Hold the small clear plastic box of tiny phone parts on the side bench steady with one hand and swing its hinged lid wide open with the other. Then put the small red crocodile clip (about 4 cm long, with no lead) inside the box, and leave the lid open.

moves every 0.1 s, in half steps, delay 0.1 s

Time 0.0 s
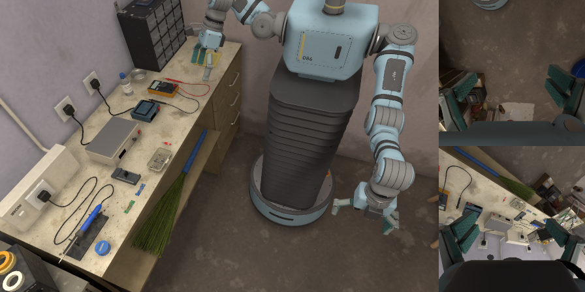C551 R477646450466591477527486405120e482591521 L587691331500600500593500463120e608651385

hold
R500494500 L500494500
R500480500e502480501 L500480500e500482500
R502464501e500466500 L500464500e500464500
R502450501e502450501 L500450500e500452500
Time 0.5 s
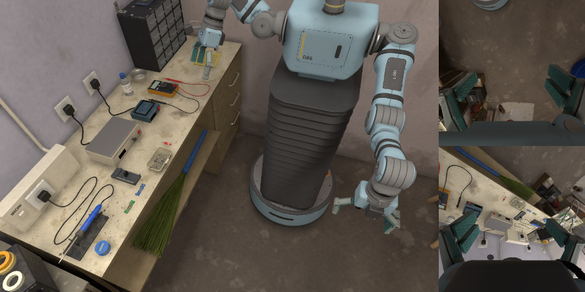C551 R477642450466591477527486405120e483586522 L587687331500600500593500463120e608647385

R502450501e507448501 L502450501e500452500
R500452500e504452501 L502452501e500456500
R501462498e494464498 L500462500e500460500
R501478498e485480496 L500478500e500470503
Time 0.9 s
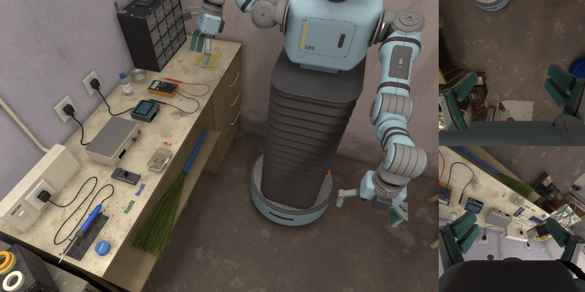C551 R477633450466591477527486405120e484578522 L587678331500600500593500463120e608640385

hold
hold
hold
L500498500
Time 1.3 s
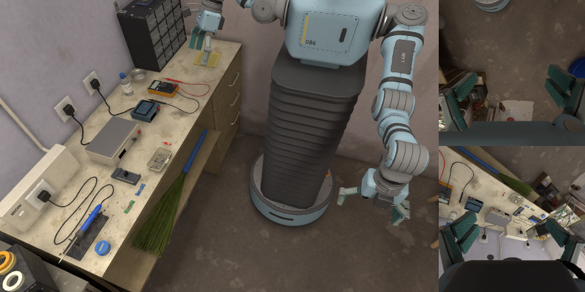C551 R477632450466591477527486405120e482576521 L587676331500600500593500463120e608636385

hold
R497506495499506494500
R492518481497514485500
R483536464494524472500
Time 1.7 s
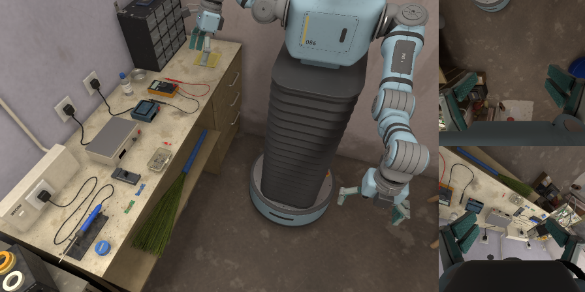C551 R476633448469592477522484404120e480576519 L587676332500600500593500463120e608636385

R472554445491534460500
R461570436490540454500
R457580435489540453500
R454586441486538456500
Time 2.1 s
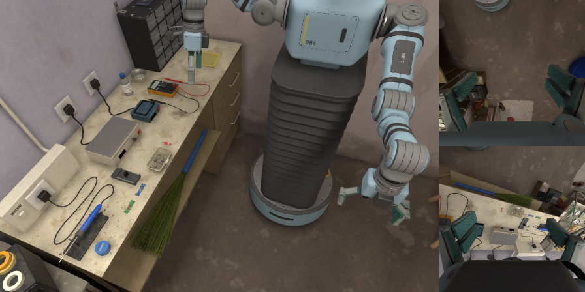C551 R470645437491597478494477403120e474581512 L587676331500600500593500463120e608637385

R457588448484536462500
R457594451478538463500
R457594454474540465500
R458588457469544465500
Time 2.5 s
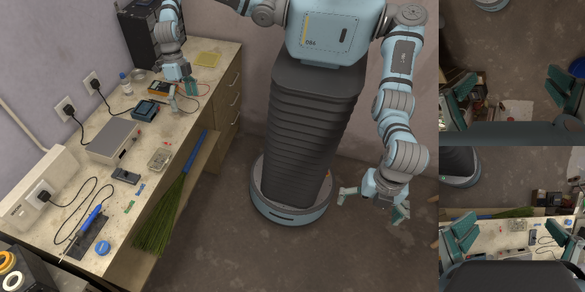C551 R460667426515592463458472414120e466594501 L587676331500600500593500463120e608637385

R456576458463550469500
R453562466463554473500
R448548472462558478500
R442538483465562480500
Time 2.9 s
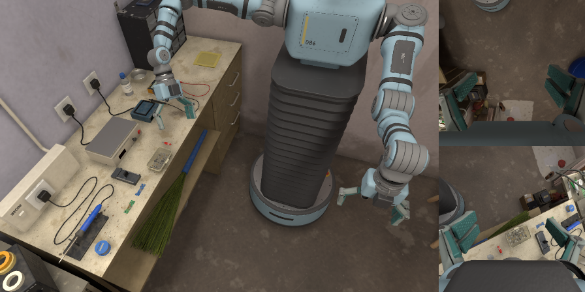C551 R451681419515576436424467444120e463605502 L587676331500600500593500463120e608636385

R438530495468564483500
R437528506472564483500e505550532
R435530518478568483500e508548532
R444536530488564483500
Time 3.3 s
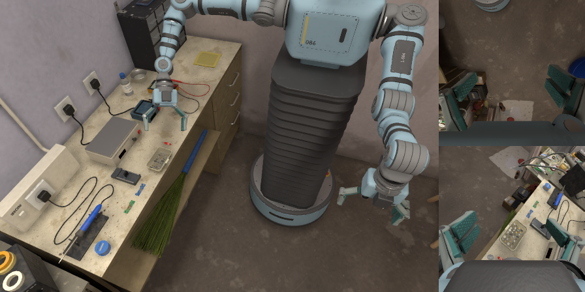C551 R440686419494562422406471484120e464614507 L587676331500600500593500463120e608636385

R461532530492552484500
R472530529494542485500e512542527
R476532527497540485500e518558532
R489546524500536480500
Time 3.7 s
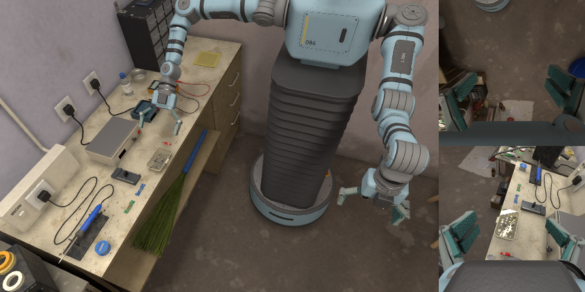C551 R431694426471559425404484524120e467626515 L587676331500600500593500463120e608636385

R505556519501530476500
R512556507500522477500
R513546493500510484500
R513530487499502492500
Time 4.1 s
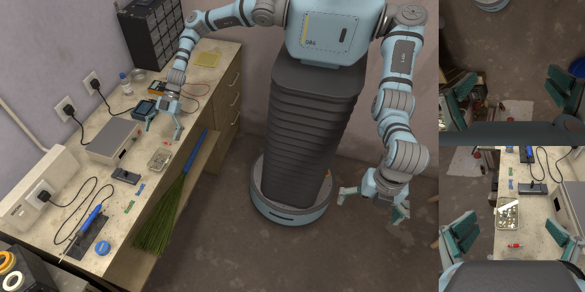C551 R433705428469564430408499539120e474644518 L587676331500600500593500463120e608636385

hold
R501502498
hold
hold
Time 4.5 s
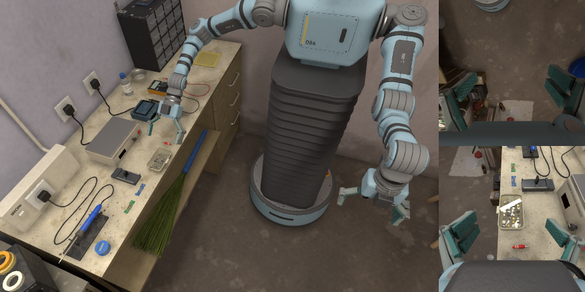C551 R433707426470564430408500539120e475648517 L587676331500600500593500463120e608636385

R498506499
R500518497500500500470
R499528494
R501532493
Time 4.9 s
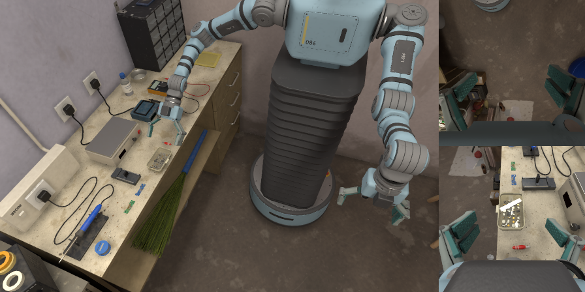C551 R433709426470564429408500539117e477650517 L587676331500600500593500463120e608636385

R501532493
R499532492
R496528492
R496524492
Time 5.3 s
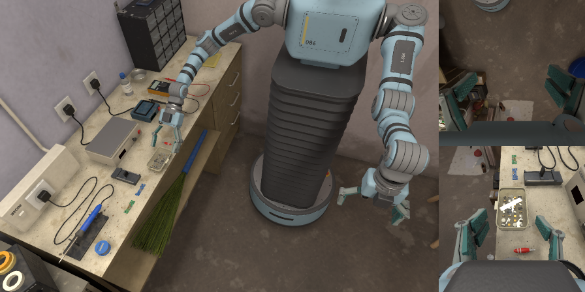C551 R433717424470564429408500539090e482660512 L587676331500600500593500463120e608636385

R499516494
R500506497
hold
R500498500500500500471
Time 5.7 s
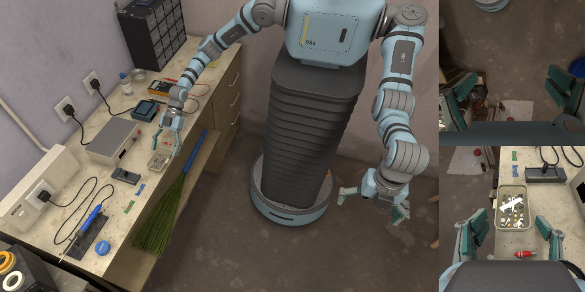C551 R433719423470564429408500539090e483662510 L587676331500600500593500463120e608636385

hold
hold
hold
hold
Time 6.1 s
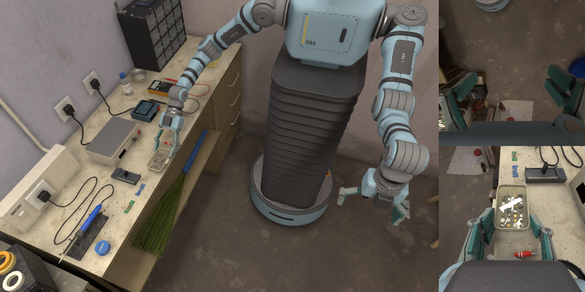C551 R433719423470564429408500539066e483662510 L587676331500600500593500463120e608636385

hold
R502480501500500500493 L498496493492498504500
R503458500499500502504 L494490485482498506500
R509434495495498506500 L490486480473498509500
R518420486491494508500 L486486476466496511500
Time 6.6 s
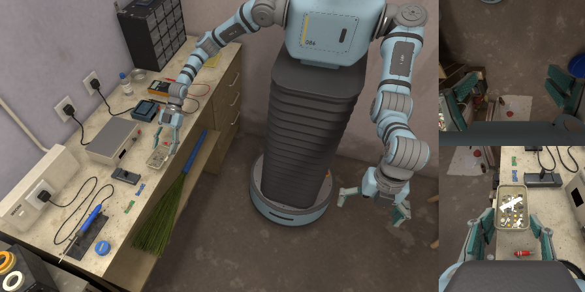C551 R433711423469563429408499539066e480657514 L585674329496599489593499464120e608641386

R534410476485486509500 L483488476462496516500
R547406466485480509500 L483490479460496519500
R562410457489478504500 L482492484458496521500
R571418451496476499500 L483492486458498521500
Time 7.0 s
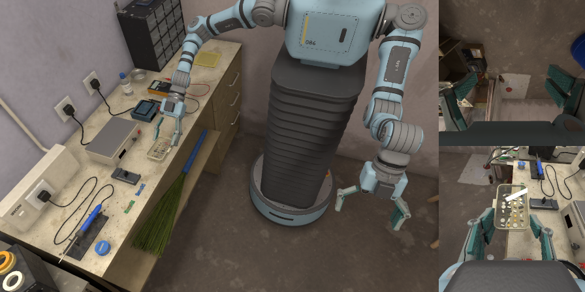C551 R442692416474555421404496529066e472642517 L582672324485591460594501467120e609654393

R575426450498476496500 L483492489458498521500
R576430448498478496500 L483490489460496522500
R577434444498480496500 L483488489459496524500
R578440442498480496500 L485484490459498524500
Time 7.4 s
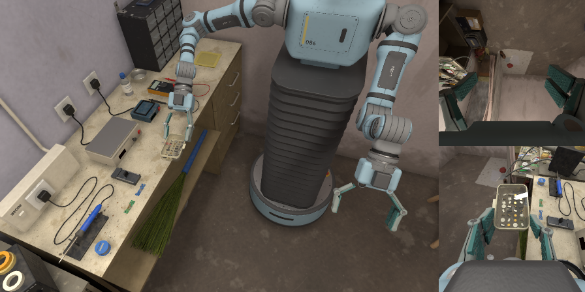C551 R458678406487556418401498515066e471642512 L578670322473572436595506468120e611666402

R582442440498478496500 L486482489459496524500
R585442440498478496500 L487478487459496524500
R582444440498480496500 L490474487460496525500
R581444439498480496500 L491470485459496526500
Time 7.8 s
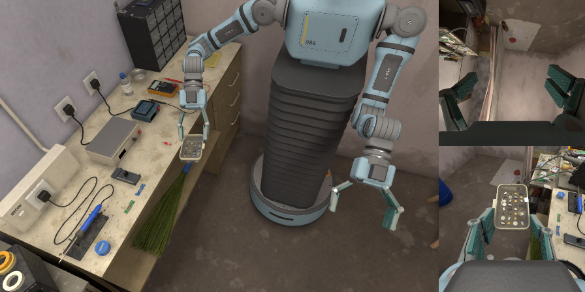C551 R474666394500556417400501501066e477659496 L575665320466546418594513468120e613674412

R580446440500482497500 L493468487457496525500
R578446442500482497500 L494468488459496524500
R576448445500482497500 L494466488459496524500
R576446445500482497500 L493464489456496524500
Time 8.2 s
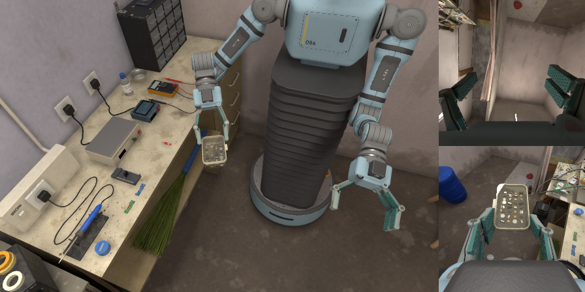C551 R491655381512556418401503487066e487667469 L574658317463514408592519466120e614679419

R573446446500482497500 L492462494456498524500
R569446447500482497500 L491464498458500521500
R568444449500482497500 L490462503457502519500
R569444450500482497500 L489464507456502521500
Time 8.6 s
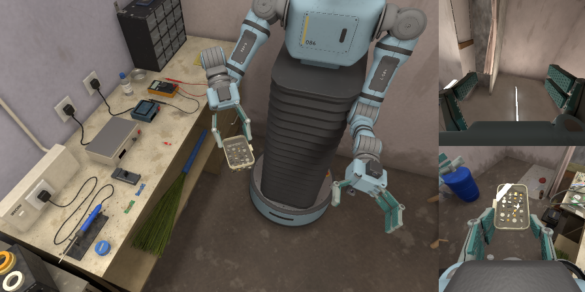C551 R506644370524556421403504474066e500663445 L572650316464480409589521460120e614680422

R564446454500482497500 L487466513457504519500
R563444455500482497500 L484466518455506518500
R562444457500482497500 L480468522456510517500
R558446459498482499500 L479468530456512517500
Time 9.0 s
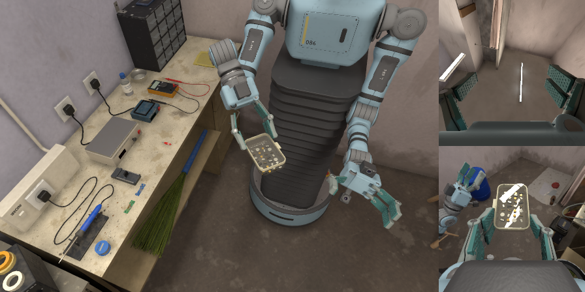C551 R520632360535557426408506462066e510652431 L569643320466449421585519451120e613679420

R555446462497482498500 L477468536458514515500
R556446465498482496500 L476470540458516515500
R553450468500482497500 L475472544459520514500
R551452471500482497500 L474472546460522512500
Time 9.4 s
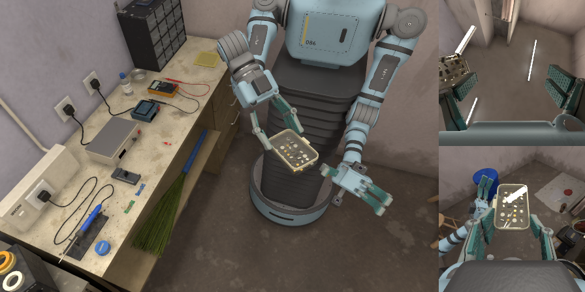C551 R531623353545557431414507450066e515643424 L565637327466427441578513439120e611676416

R549456473500484497500 L475472549459524511500
R548462477500486497500 L473468550459524511500
R543470481500492497500 L474466546464524510500
R535478484 L474464540469522507500
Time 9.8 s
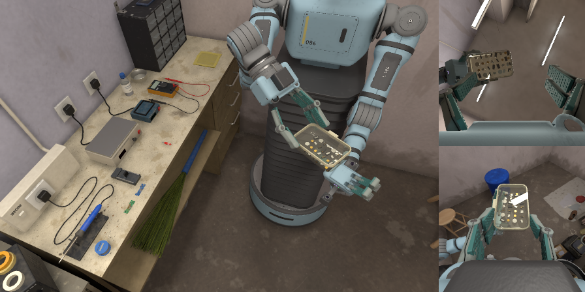C551 R542614348553557437420508440066e520630419 L560631337466411469567500426120e607669407

R519488492 L476466527479516504500
R504496498500502500500 L480472512486510502500
L489484504
L494492501
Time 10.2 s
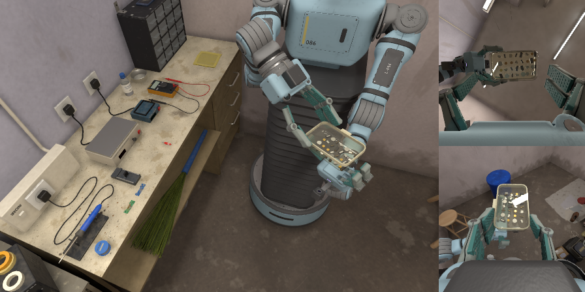C551 R545612347553557438420509440066e524627418 L555625341466407485560491420120e603658399

hold
hold
L500490497
L495478493
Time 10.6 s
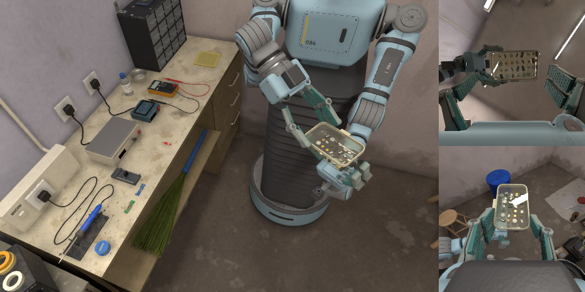C551 R545612346553557437420509440066e523627418 L555625341466407485560491420120e603658399

L493472492
L491472493
L492476494
L492478497
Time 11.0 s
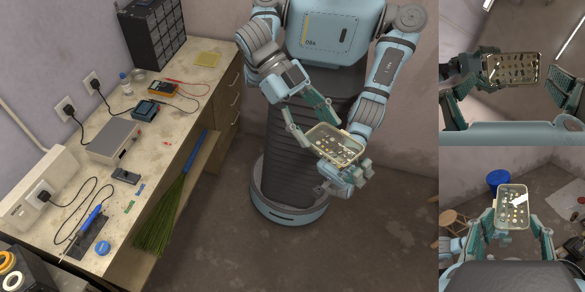C551 R545612346553557437420509440066e523627418 L553619339466407485560491420120e602656399

L496486499
hold
hold
L500500500500502500477
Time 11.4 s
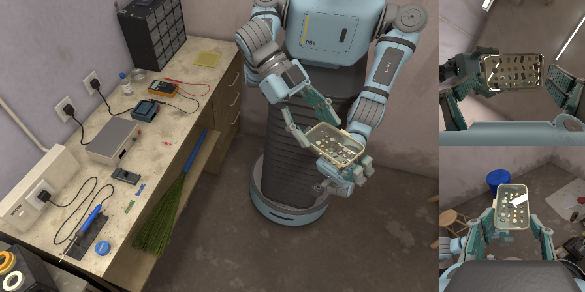C551 R545612346553557437420509440066e523627418 L553617339466407485560491420120e601656399

hold
L500500500500500500500
hold
hold
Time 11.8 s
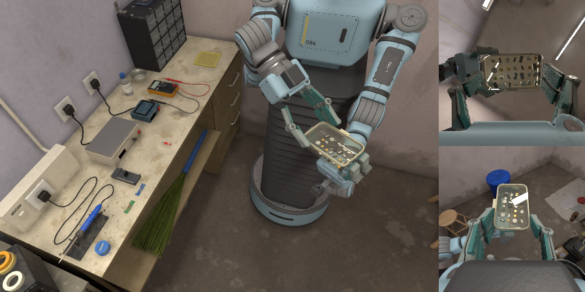C551 R545612347553557437420509440066e523627418 L553617339466407485559491420104e601656398

hold
hold
L499500502500500500490
hold
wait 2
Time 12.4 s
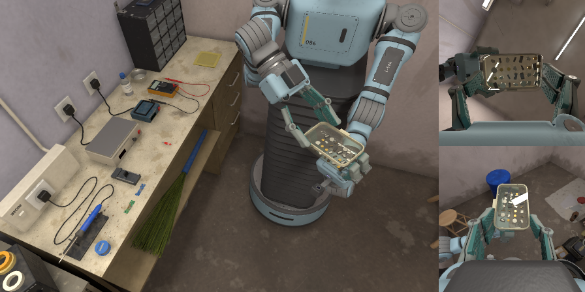C551 R545612347553557438420509440066e523627418 L553617339466407485559492420104e601656398

hold
R503500500498500499529
hold
hold
hold
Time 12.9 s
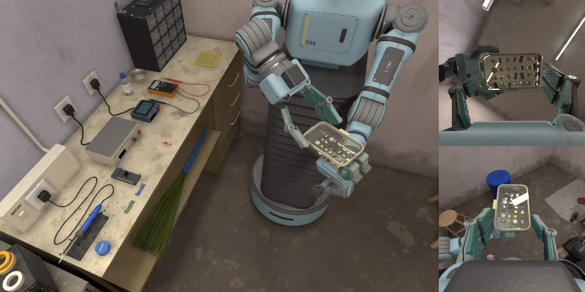C551 R545612346553557437420509440090e523627418 L553617339466407485559491420104e601656398

hold
hold
R500504500498500499500
R501508498494500495500
R504516495486502489500
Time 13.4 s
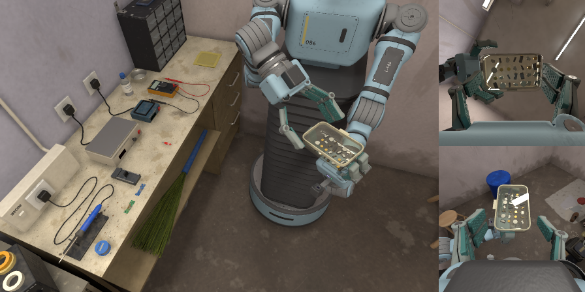C551 R545612346553556437420509440095e523628418 L553617339466407485559491420104e601656398

R506522492480502484500
R506524492478502483500
R505524494481502485500
R501518493486502489500
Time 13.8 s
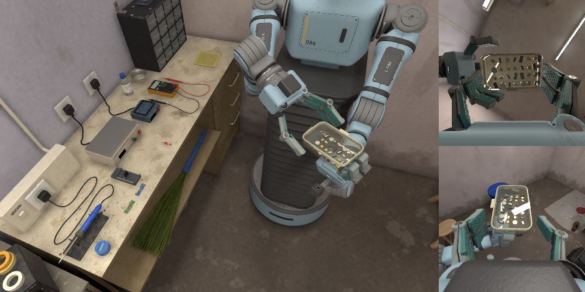C551 R546617345558540429420509440095e525642422 L553617339466407485559491420104e601656398

R497510488491500493500 L502498501
R495506483
R497502485
R499498489502500497500
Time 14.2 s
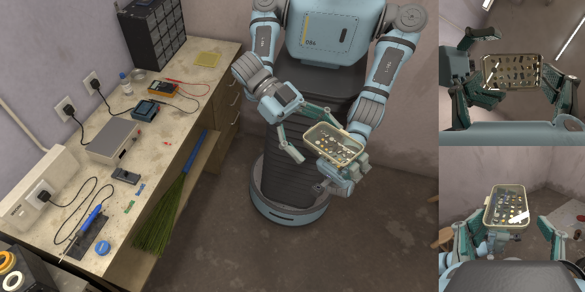C551 R546619342559534427421509440095e524644423 L553617339466407485559491420104e601656399

R501496496506500492500
R504494501512500484500
R505492504516498477500
R503490505519498472500
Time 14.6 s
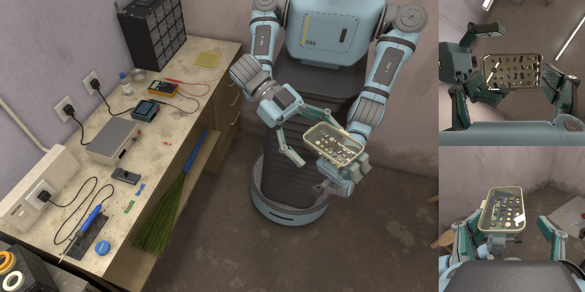C551 R546619341561534429422517440095e523643422 L553617339466407485559491420104e601656399

R502486504522498469500
R502490504523496467500
R502490504522496469500
R496486499521498473500
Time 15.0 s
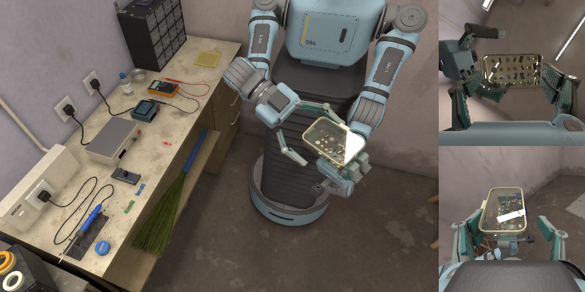C551 R547616342571529436431545444095e519639422 L553617339466407485559491420104e601656399

R486474492521502476500
R474464485517508488500
R462460478510512503500
R457462471503512515500
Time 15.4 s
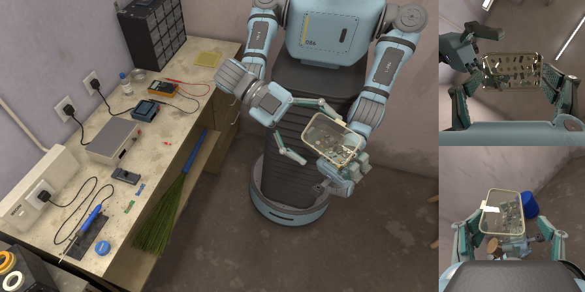C551 R544612340574528439437561452095e516633421 L553617339466407485559491420104e601656399

R452466467502512520500
R449470465501514521500
R446474462500516523500
R444484464500518526500
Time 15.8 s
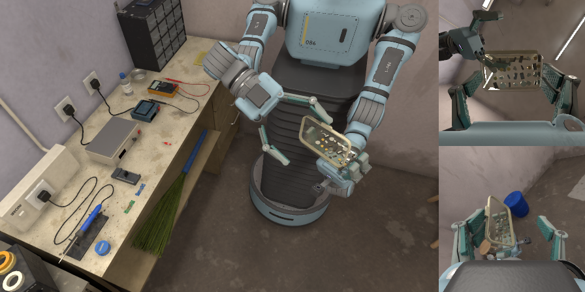C551 R533604332564538433426553460095e512611420 L553617339466407485559491420104e601656399

R445496467502522527500
R451510472501524528500
R460524476499524530500
R472530483499522527500
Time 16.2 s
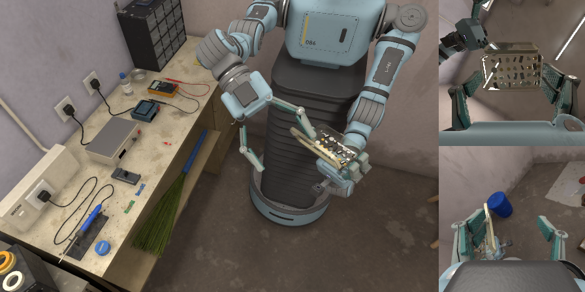C551 R522604326546549426412539471095e513603420 L553617339466407485559491420104e601656399

R483528489500520520500
R493510499500514513500
R504478511499504507500
R520452526498492506500
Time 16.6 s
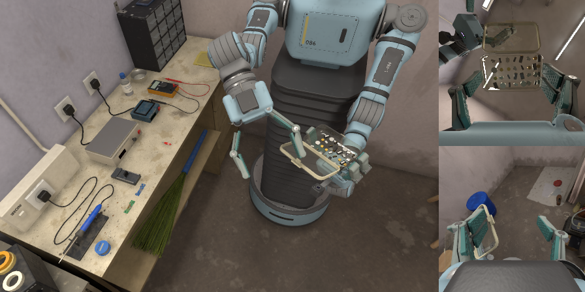C551 R519609325532554422406528481095e515610419 L553617339466407485559491420104e601656399

R541440542497480508500
R559450554496472512460
R570470560496468512460
R574492558497470510460
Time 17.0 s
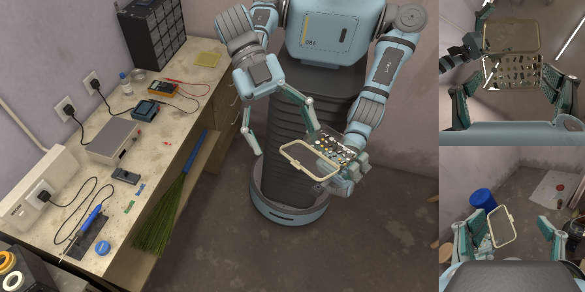C551 R527598333537554424407522470093e517608418 L553617339466407485559491420104e601656399

R576508555497470510460
R573522550500472510467
R565530543500474510500
R556534536499476507500
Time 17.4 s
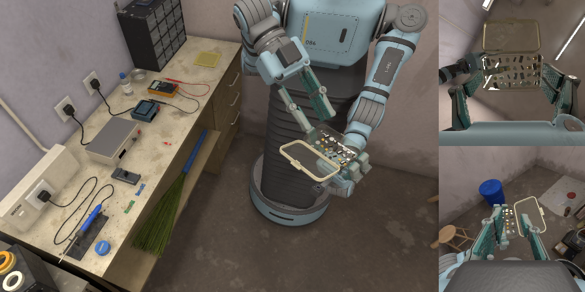C551 R542599344546555431413514453028e522617417 L553617339466407485559491420104e601656399

R543536529501478506500
R530530521499484504500
hold
hold
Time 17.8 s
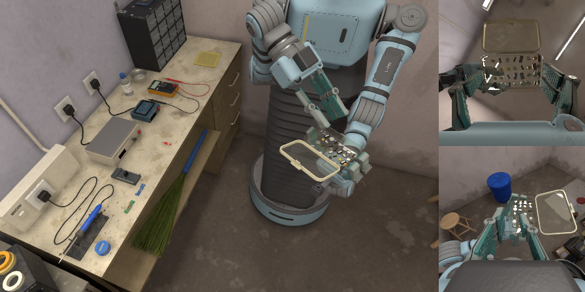C551 R551606350553556436420508441028e528625417 L553617339466407485559491420104e601656399

hold
R505510497
R509520492
R512526491
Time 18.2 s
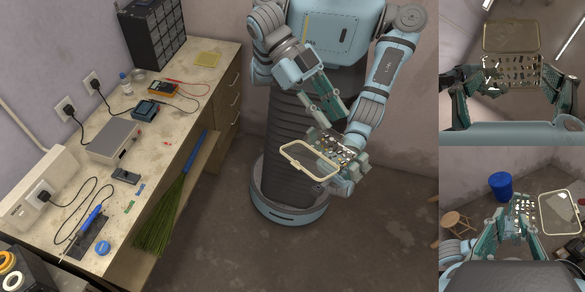C551 R552606350553557437420509440028e528625417 L553617339466407485559491420104e601656399

R511524493
R507514495
hold
hold
